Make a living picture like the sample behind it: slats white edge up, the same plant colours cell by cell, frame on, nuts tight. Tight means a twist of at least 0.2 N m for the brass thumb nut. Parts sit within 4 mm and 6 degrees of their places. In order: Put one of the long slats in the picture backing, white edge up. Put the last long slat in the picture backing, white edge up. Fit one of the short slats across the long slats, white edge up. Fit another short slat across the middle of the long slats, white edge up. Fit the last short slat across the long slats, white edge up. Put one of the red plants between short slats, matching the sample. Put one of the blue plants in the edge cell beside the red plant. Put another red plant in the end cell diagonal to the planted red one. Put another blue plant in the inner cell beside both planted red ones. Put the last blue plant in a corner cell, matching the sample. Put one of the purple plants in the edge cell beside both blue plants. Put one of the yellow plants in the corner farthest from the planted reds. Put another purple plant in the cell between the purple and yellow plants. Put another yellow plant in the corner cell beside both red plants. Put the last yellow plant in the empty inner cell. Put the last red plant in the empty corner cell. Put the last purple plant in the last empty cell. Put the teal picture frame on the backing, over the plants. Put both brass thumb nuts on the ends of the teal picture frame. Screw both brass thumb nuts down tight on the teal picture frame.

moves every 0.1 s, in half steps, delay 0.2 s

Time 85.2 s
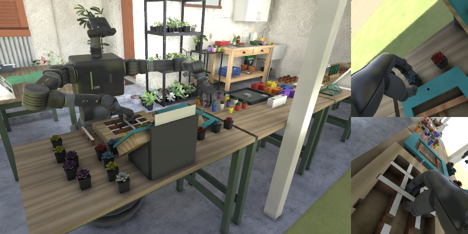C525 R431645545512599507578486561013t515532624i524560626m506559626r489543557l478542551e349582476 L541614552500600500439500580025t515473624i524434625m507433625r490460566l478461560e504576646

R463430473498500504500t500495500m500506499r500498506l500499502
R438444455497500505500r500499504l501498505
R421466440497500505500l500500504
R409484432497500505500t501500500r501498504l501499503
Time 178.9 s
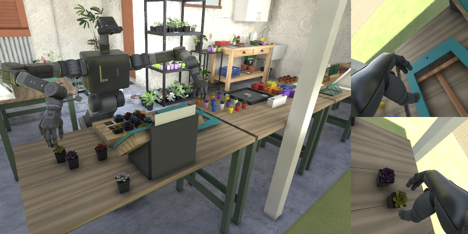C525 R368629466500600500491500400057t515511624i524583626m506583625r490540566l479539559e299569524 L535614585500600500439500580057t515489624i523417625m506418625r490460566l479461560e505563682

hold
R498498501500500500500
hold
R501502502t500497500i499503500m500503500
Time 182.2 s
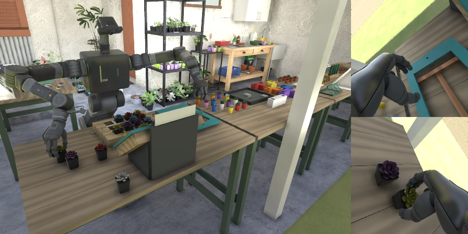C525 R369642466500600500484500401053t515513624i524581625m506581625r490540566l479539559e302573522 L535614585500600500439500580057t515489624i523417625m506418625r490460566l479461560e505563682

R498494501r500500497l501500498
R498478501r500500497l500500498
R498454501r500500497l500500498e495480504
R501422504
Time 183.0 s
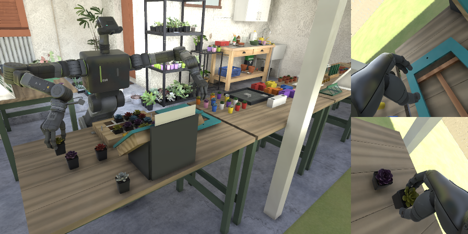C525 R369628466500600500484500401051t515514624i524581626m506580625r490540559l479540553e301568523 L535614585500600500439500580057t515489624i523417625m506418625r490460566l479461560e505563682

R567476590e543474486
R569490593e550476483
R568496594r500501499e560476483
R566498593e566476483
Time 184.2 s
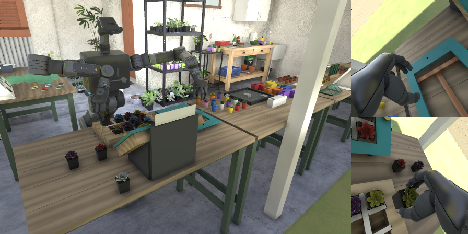C525 R410618520500600500486500401051t515514624i524580626m506580625r490542556l478541551e344555517 L535614585500600500439500580057t515489624i523417625m506418625r490460566l479461560e505564682

R560516585e605464539
R543532560e582484532
R519542531e548506515
R501534507
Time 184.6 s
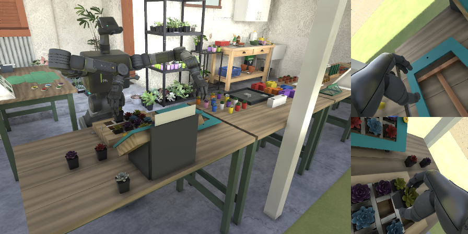C525 R422620536500600500486500401051t515514624i524580626m506580625r490542556l478541551e361550522 L535614585500600500439500580057t515489624i523417625m506418625r490460566l479461560e505563682

R497512500
hold
hold
hold
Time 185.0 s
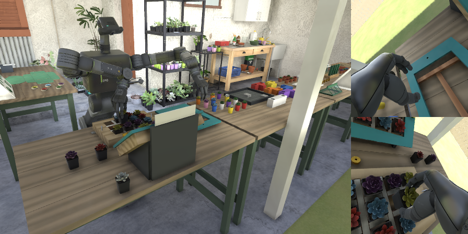C525 R425626540500600500486500401051t515514624i524580626m506580625r490542556l478541551e367551524 L535614585500600500440500580057t515489624i523417625m506418625r490460566l479461560e505563682

R497514500500498500500
R498532497
R496546498
R497548500
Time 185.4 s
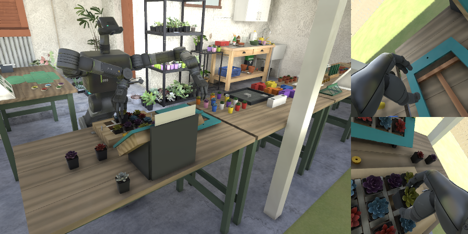C525 R425627540500600500486500401051t515514624i524580626m506580625r490542556l478541551e367552524 L535614585500600500439500580057t515489624i523417625m506418625r490460566l479461560e505563682

R498542501
R498532501
R497516500
hold
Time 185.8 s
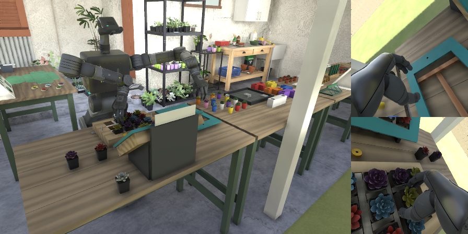C525 R425637540500600500487500401051t515514624i524580626m506580625r490542556l478541551e370558523 L535614585500600500439500580057t515489624i523417625m506418625r490460566l479461560e505563682

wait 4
R496498501
hold
hold
R497498500
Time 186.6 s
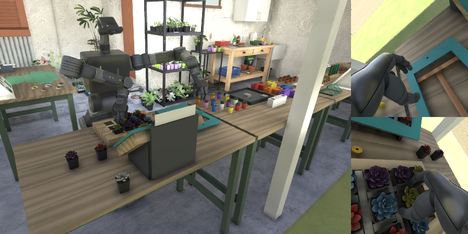C525 R425639540500600500487500401051t515514624i524580626m506579625r490542556l478541551e370559523 L535614585500600500439500580057t515489624i523417625m506418625r490460566l479461560e505563682

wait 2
Rt500506499i500497500m500496499
Rt500501500i500499500m500499500
Rt500499500i500501500m500501500
R497496500t500499500i500502500m500502500
R497480500t500498500i500503500m500503500e499480506
R497456500e491468505
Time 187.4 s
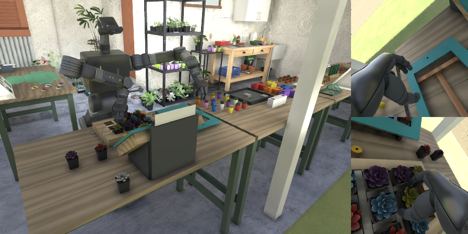C525 R425639540500600500487500401054t515512624i524582626m506581626r490542556l478541551e370559523 L535614585500600500439500580057t515489624i523417625m506418625r490460566l479461560e505563682

R498428497
R496416488i500499500r500500503l500500502
R489430455r500499504l500499503
R483458421i500499500r500497505l500498506
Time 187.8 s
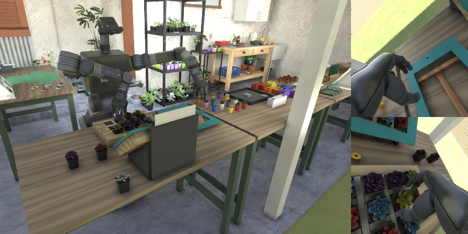C525 R425629539500600500487500401057t515511624i524584626m506583626r490542556l478541551e368554523 L535614585500600500439500580057t515489624i523417625m506418625r490460566l479461560e505563682

R480482398r500499505
R478494392r500500504l500500503e438504483
R478498392500502500500r500501503l501500502e446506487
R478498395r500500502e450508489
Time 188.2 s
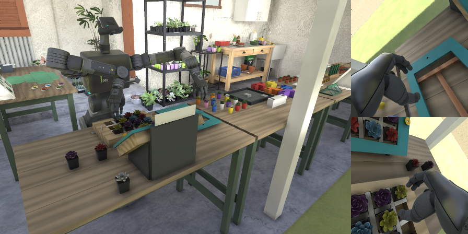C525 R422621523500600500487500401057t515511624i524583626m506583626r490540563l478539557e357550521 L535614585500600500439500580057t515489624i523417625m506418625r490460566l479461560e505563682

R479498397r500500502e458514490
R479498397l500500501e468514492
R478498395r500500501e471516492
R478500395e477516493
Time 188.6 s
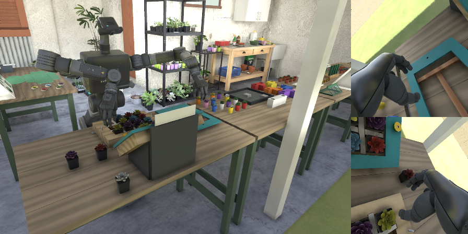C525 R418621499500600501486501401057t515511624i524583626m506583626r490540566l479539559e345553518 L535614585500600500439500580057t515489624i523417625m506418625r490460566l479461560e505564682

R479506397e485516494
R481516405
R485532430
R490538459
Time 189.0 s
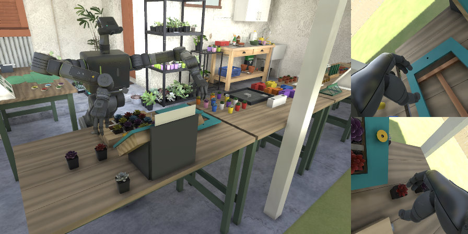C525 R414623478500600501486501401057t515511624i524583626m506583626r490540566l478539559e341556517 L535614585500600500439500580057t515489624i523417625m506418625r490460566l479461560e505564682

R495528484
R496510495
hold
hold
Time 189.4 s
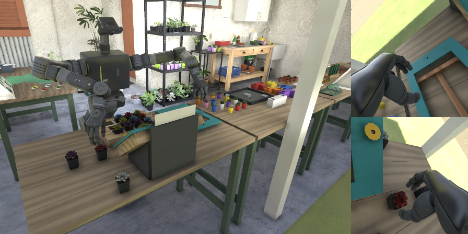C525 R413629473500600501486500401057t515511624i524583626m506583626r490540566l478539559e341560516 L535614585500600500440500580057t515489624i523417625m506418625r490460566l479461560e505564682

hold
R500516500t500497500i500504500m501504500
R500534500
R500548500t500497500
R500546500
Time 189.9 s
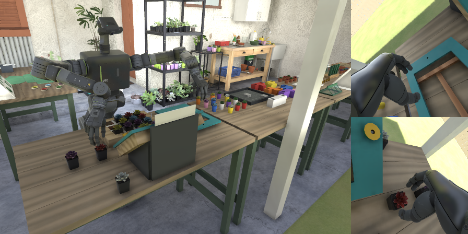C525 R413630473500600500486500401058t515510624i524583626m506584626r490540566l478539559e341560516 L535614585500600500439500580057t515489624i523417625m506418625r490460566l479461560e505564682

R498542501e509516498
R497532502
R497516502
hold
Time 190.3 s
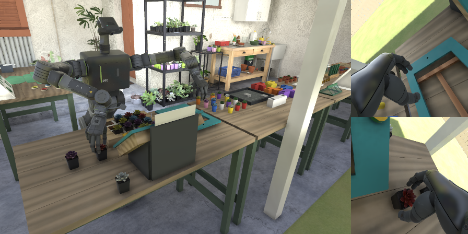C525 R413639472500600500486500401064t515508624i524586626m507587626r490540566l478539559e343565515 L535614585500600500439500580057t515489624i523417625m506418625r490460566l479461560e505564682

hold
Rt500503500i500498500m500497500
R499498498t500505500i500496500m500495500
Ri500496500m500495500
Rt500504500i500496500m500495500
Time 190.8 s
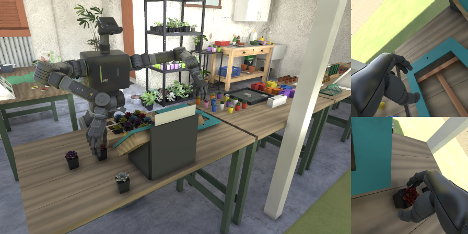C525 R413642473500600500486500401062t515509625i524585626m507585626r490540566l478539559e344566515 L535614585500600500439500580057t515489624i523417625m506418625r490460566l479461560e505564682

Rt500504500i500495500m500495500
Rt500499500i500495500m500495500
Rt500499500i499500500m500499500
Rt500505499i499499499m500498499
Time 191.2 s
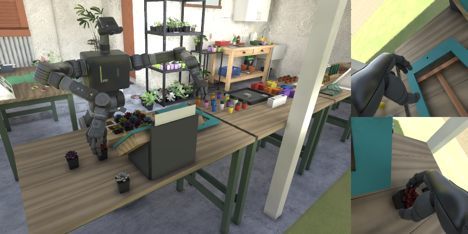C525 R413642472500600500486500401053t515512625i524581626m507580626r490540566l478539559e344566515 L535614585500600500439500580057t515489624i523417625m506418625r490460566l479461560e505564682

Rt501512499i499498500m500497499r500500497l501500498
Rt501514499i500495500m500495499
Rt500511499i500495500r500500497l501500497
R497494502t500511499i500493499m500493499r500500497
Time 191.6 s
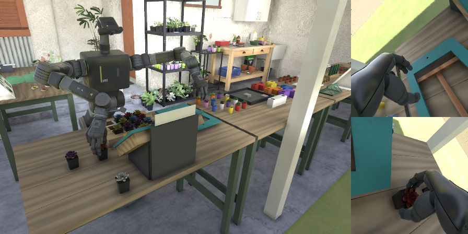C525 R413642472500600500486500401052t515514624i524580626m506580625r490540564l479539558e344566515 L535614585500600500439500580057t515489624i523417625m506418625r490460566l479461560e505564682

R497478502t500511499r500500497l500500498
R498456501r500500497l500500498
R498426504r500500497l500501498
R495408517e483454508
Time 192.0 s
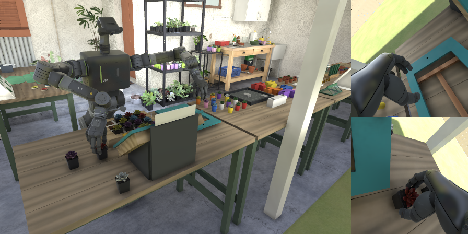C525 R413638472500600500486500401051t515513624i524579625m506579626r490540561l479539555e343564515 L535614585500600500440500580057t515489624i523417625m506418625r490460566l479461560e505564682

R490416549t501512499r500501497l500501498e478454510
R485440581e475460510
R483468601500500500500e478474507
R484484608r499501499l500501498e485478507
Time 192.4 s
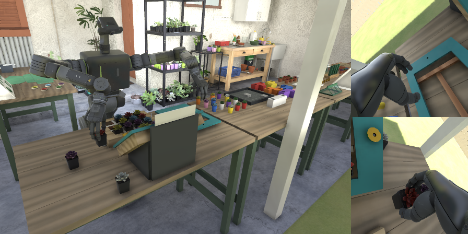C525 R412624479500600500486500401051t515513624i524579625m506579626r490541558l479541553e340557516 L535614585500600500440500580057t515489624i523417625m506418625r490460566l479461560e505563682

R482496612e494486505
R483496613e501486504
R481500615r500502499e512484506
R481500615
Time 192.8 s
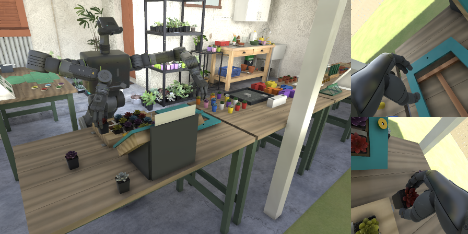C525 R409620500500600499486499401051t515513624i524579625m506579626r490542556l478542551e336553518 L535614585500600500439500580057t515489624i523417625m506418625r490460566l479461560e505564682

R482502612
R485502612
R485506612e549486507
R484510608e560486511
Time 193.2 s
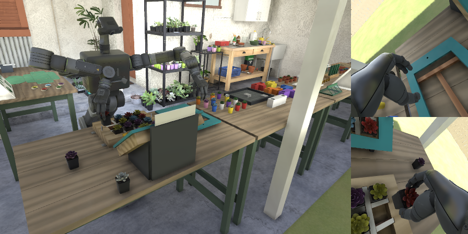C525 R406621526500600499486499401051t515513624i524579625m506579626r490543556l478542551e341549519 L535614585500600500439500580057t515489624i523417625m506418625r490460566l479461560e505563682

R487522580
R490532549
R493526521
hold
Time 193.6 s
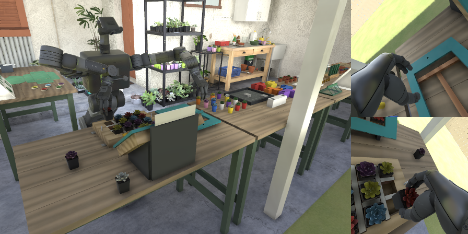C525 R404624541500600499486499401051t515513624i524579625m506579626r490543556l478542551e349548520 L535614585500600500439500580057t515489624i523417625m506418625r490460566l479461560e505563682

hold
hold
hold
R499516498
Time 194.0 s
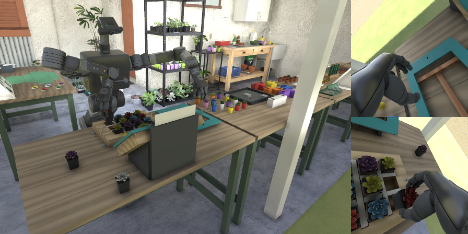C525 R403626543500600500486500401051t515513624i524579625m506579626r490543556l478542551e352550520 L535614585500600500440500580057t515489624i523417625m506418625r490460566l479461560e505563682

R499534498500498500500
R497548500
R497546500
R497542500
